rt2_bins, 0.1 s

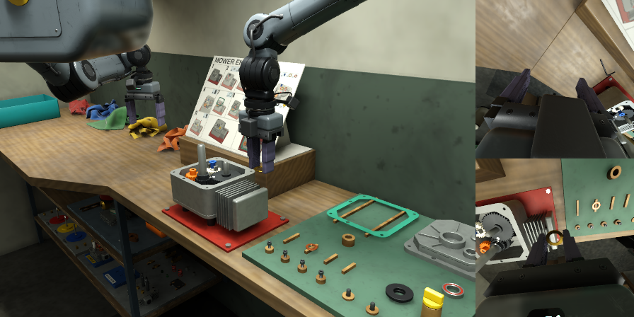R 329 -233 183, 0 0 -100, -47 -88 -1, 33. L 590 229 193, 0 0 -100, 0 -100 0, 94. Base. Camera -513 -499 521, 88 34 -34, 34 -94 -4

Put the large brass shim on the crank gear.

0 134 147 133 128 127 130 193 128 128 128 128 128 128 0 128 128 128
